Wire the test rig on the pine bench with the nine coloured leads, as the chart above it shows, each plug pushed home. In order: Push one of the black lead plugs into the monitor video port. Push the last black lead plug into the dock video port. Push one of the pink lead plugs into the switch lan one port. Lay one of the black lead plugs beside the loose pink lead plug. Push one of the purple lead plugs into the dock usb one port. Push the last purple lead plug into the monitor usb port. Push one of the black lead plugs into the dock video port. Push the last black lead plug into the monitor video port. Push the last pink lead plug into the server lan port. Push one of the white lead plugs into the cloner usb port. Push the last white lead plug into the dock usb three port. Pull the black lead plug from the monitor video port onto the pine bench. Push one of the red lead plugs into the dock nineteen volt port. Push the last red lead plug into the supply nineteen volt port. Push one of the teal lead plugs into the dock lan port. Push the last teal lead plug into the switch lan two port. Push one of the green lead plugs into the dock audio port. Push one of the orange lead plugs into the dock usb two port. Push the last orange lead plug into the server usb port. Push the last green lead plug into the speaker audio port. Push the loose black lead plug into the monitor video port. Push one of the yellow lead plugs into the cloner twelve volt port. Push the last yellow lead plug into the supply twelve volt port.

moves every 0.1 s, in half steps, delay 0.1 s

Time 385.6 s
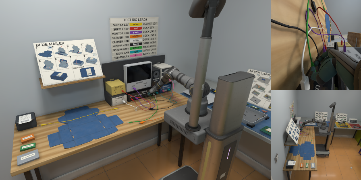C523 R533684638465582545422500438001t517527591i516545592m506538552e571606568

R493502516500492500500
hold
R494504513500496500500
hold
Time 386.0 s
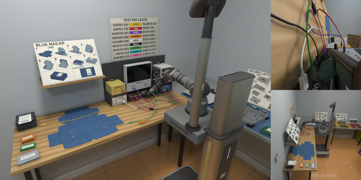C523 R532683639463582543424500435000t517529589i516545592m506538552e572608569

Rt501519489
hold
hold
Rt501514493i504482486
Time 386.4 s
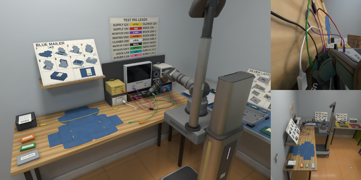C523 R531683639463582543425500434000t516535586i516542589m506538552e572609569

Rt501512495i503485491
R503504508t501509496i503487493m500500501
R502504510t500507497i502489494m500500502
R502502510t500504499i502491496m500500503
R502502510t499501500i501494498m500500503
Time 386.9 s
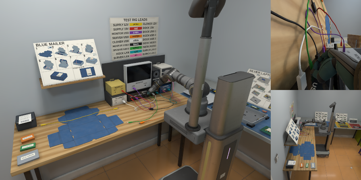C523 R531683640463582543424500435000t516535588i516542590m506537554e572609569

Rt499499501i501496499m500499503
Rm500499503
hold
Rm499500502
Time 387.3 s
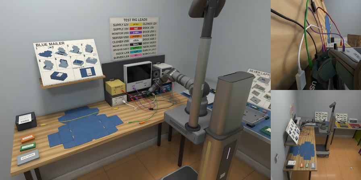C523 R531683640463582543424500435000t515534589i517543592m506536557e573609569

hold
Rm500500501
R500500502
hold
hold
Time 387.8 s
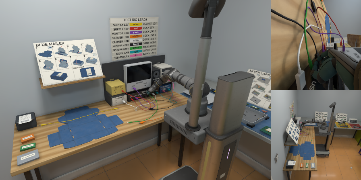C523 R531683640463582543424500435000t515533589i517542592m506536559e572609569

Rt500501500
hold
Rt500500501i500497498
Rm500500499
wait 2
R502502502t499497500i499502499m500500501
Rt499493501i498508500m500500503
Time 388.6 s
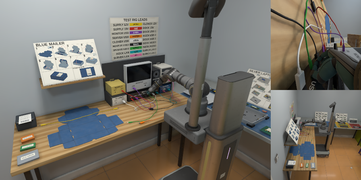C523 R531683640463582543424500435000t515533589i517543591m506536558e572609569

Rt499491502i498512500m500500504
R502500500t500491502m500500502
Rm500500502
Rt500498500
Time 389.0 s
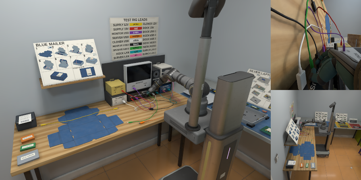C523 R531683640463582543424500435009t514524591i515554591m506536562e572609569

hold
Rt500501500
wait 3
R502500498500504500500
R504502497500508500500
R505504493500514500500
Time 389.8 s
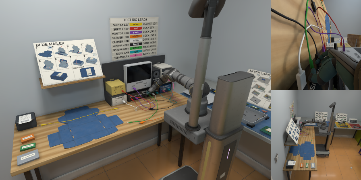C523 R531683640463582544424500436009t514524591i515555592m506536563e572608569

R508506488500518500500
R510508486500520502500
R510508486500518502500
R508506490500514500500
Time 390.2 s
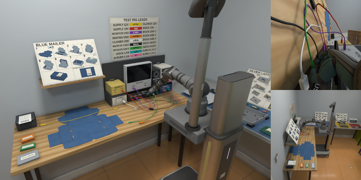C523 R532684638468582548417500444009t514524591i515554591m506536563e569603566

R505504495500510498500
R502502498i500501500
R502502500500504500500
R500500500
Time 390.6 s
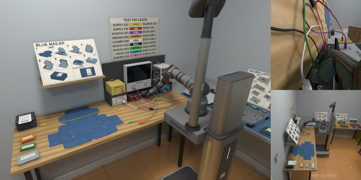C523 R533685637471582549414500449008t514524591i515554591m506536563e568601565

R500500500t500502500i500498501
Rt500504500i500496501
Ri500495501
Rt500503500i501495500
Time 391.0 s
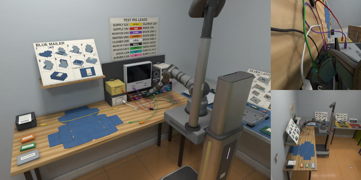C523 R533685637471582550414500450005t514526591i515552592m506536563e568601565

Rt500502500i501494500
Ri501494500
Rt500498499i500499499
Rt501506496i501494495m500500499
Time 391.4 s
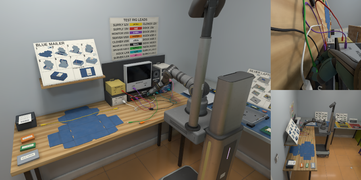C523 R533685637471582550414500450001t514528591i516547593m506536563e568601565

Rt502514492i503488491m500500497
Rt503518489i504484488
Rm500500497
Rt502517491i503484490m500500497
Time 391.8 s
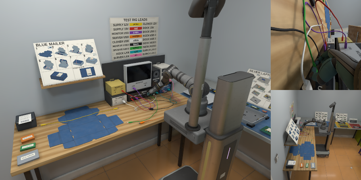C523 R533685637471582550414500450001t515528590i516547591m506536560e568601565

Rt502513494i503488493
Rt501509496i502491495m500500497
hold
Rm500500497
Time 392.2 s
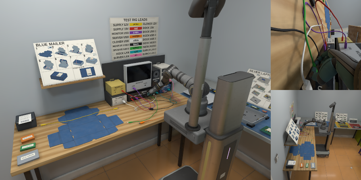C523 R533685638471582550414500450000t515529590i518546592m506536556e568601565

hold
Rt501511495i498491494m500500498
Rt502514492i499488491m500501498
Rt502517490i499485489
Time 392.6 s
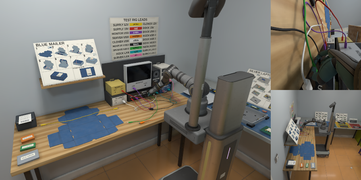C523 R534685638471582550413500450000t515529590i519545592m506537554e568601565

Rt503519488i500484487
Rt504520487i503482486
R498498502500498500500t504517490i503485489m500501499
R499498504500496500500t503513493i502489492
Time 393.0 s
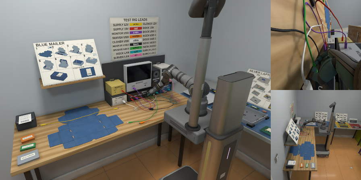C523 R533685637471582549414500449001t514528591i516546592m506538553e568601565

R501498506500494500500
R499496508500492500500t503515492i503487491
R500494510500490500500t503517490i504485490
R498494513500490500500t503518489i504484488
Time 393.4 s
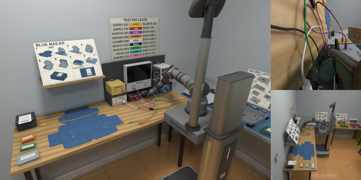C523 R533685638469582548416500445001t516529590i516546592m506538552e569603566

R498496513500490500500t502520488i504482486m500500501
R496496513500490502500t502520487i505481485
R497496515502492502500
R495498515502494502500
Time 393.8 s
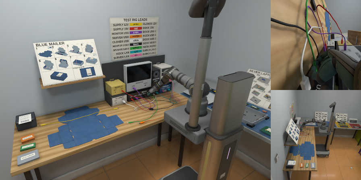C523 R533685638466582545420500440000t518530590i516546592m506538553e571606568

R495496515502496500500
hold
Rt498518489i505480484
hold
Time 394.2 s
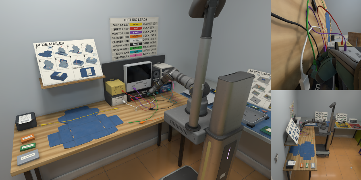C523 R532685639465582545421500438000t520531589i516546592m506538553e571607568

hold
R498496513500498502500
hold
R499496514500496500500
R497496515500496500500t499519488
hold
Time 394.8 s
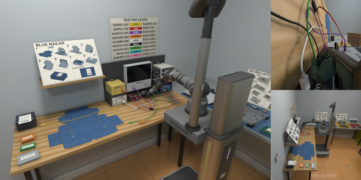C523 R532685639464582544423500437000t520531589i516546592m506538553e572608569

hold
hold
hold
hold
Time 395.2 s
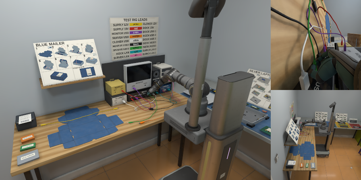C523 R532685640463582543423499436000t520531589i516546592m506538553e573609569

R500496510
R498496513
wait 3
R499496508
R503496504t499514492i504484489
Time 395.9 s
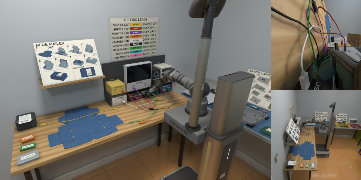C523 R532685640463582543423499436000t520531589i516547592m506538553e573610569

R504496501t499505498i501494497
R504496501t500499500i501500500
R504498501t500499500i500501500
Rt500498499i500501499
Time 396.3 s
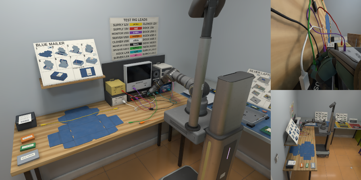C523 R532684640463582544423500436001t520530589i516549593m506538553e572608569

Rt500498500i499501499
Rt499494501i499506499m500499501
Rt497494501i499507499m500499504
Rt496496501m500500505
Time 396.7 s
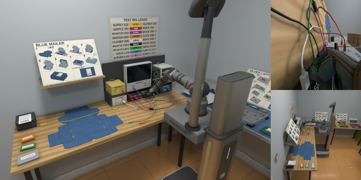C523 R532684640463582544423500436007t519526590i515554592m506538554e573609569

Rt495498501i500502500m500500505
R502496500t496498501m500500505
R504484497t496498501i500499500
R507468493m499499503
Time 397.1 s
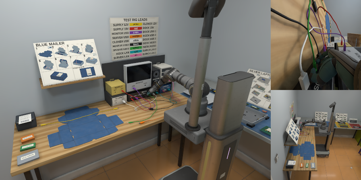C523 R533684640463582544423500436010t514524591i515556592m506537560e572608569

R512446486t500500499
R522432478t501501500
R543426466m500500501
R563426454
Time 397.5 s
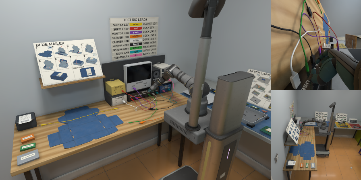C523 R536673637463582544423500436010t514524591i514555592m505536562e571597565

R579430443t501500500
R588430438
R587436440
R578442446
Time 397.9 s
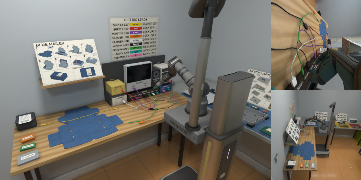C523 R551661626463582544423500437009t515524591i514555592m505536562e573581558

R558458461
R540472473
R522486488
hold
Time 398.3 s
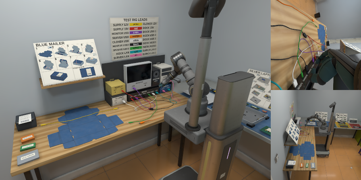C523 R559655620463582544423500436010t515524591i514555592m505536562e576574555

R502498500
hold
hold
B500504500
B500515500
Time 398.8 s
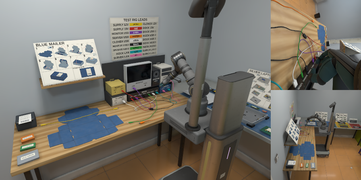C523 R559655620463582544423499436010t515524591i514555592m505536562e575574554

B499527500
B499530500
B499521500
hold
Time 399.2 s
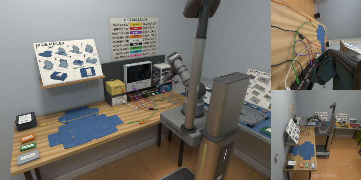C523 R549655614464582544423500436010t515524591i514555592m505536562e567574549

hold
hold
hold
hold
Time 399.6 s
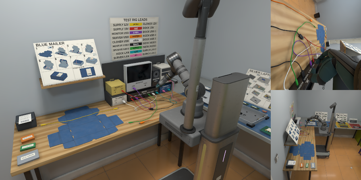C523 R550655615463582544423500436010t515524591i514555592m505536562e567574549

hold
R502502502t500499500i500501500
R503512504500508500500t500497500i500503500
R507524505500516500500
R514542512500524500500
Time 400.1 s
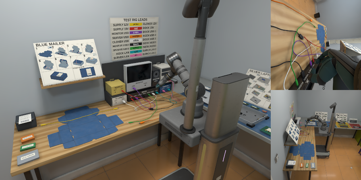C523 R550656615464582544422500438012t515522591i514557592m505537563e567575549

R526552518500530500500
R539552528500538500500
R551542534500544500500
R562520542500546500500
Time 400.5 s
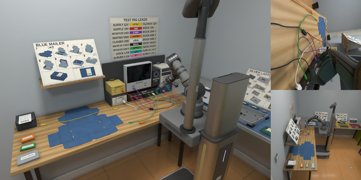C523 R555665619473582550411499454014t515521591i514558592m505537563e567577552

R571504544502548500500
R579488543502548500500
R585482534502548498500
R589484519500548498500
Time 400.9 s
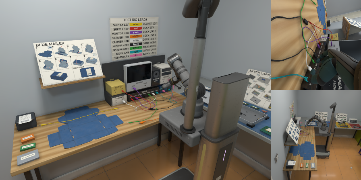C523 R568665626489582556402499482014t515521591i514558592m505537563e571577553

R587490501500548500500e510482488
R588498480500548500500e507478484
R587504462500548500500e507476481
R587508450500548500500
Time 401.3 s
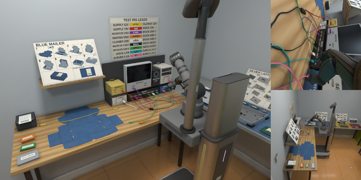C523 R585664626506582557401500511014t515521591i514558592m505537563e573573551

R588512444500548500500
R587512442500546498500
R587514442500546498500
R587514442500546498500
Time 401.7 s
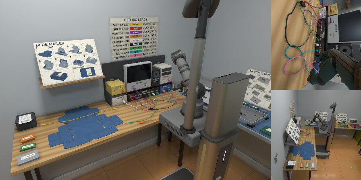C523 R601666616522582553408500539014t515521591i514558592m505537563e575569548

R587514442500548500500e510494498
R589512443500548500500e509498503
R588516444500548500500e508504509
R585526452500546498500
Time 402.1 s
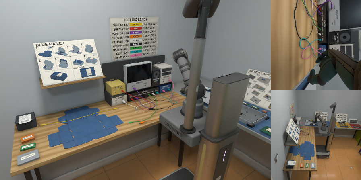C523 R617668605536582545423499564014t515521591i514558592m505537563e577568548

R577540462498544498500
R561554479498538498500
R545560490500532500500
R526554497500522500500
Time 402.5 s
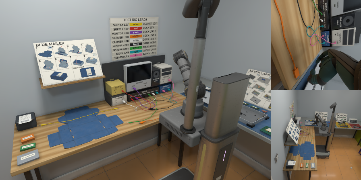C523 R630676599546582533442500581014t515521591i514558592m505537563e579575555

R512542500500514500500
R504524499
R500512500
hold
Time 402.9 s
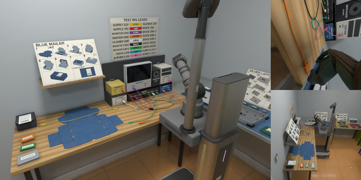C523 R633683598549582529449500586014t515521591i514558592m505537563e579580559

hold
hold
R505510503500502500500
R507520507
R509528506502504500500
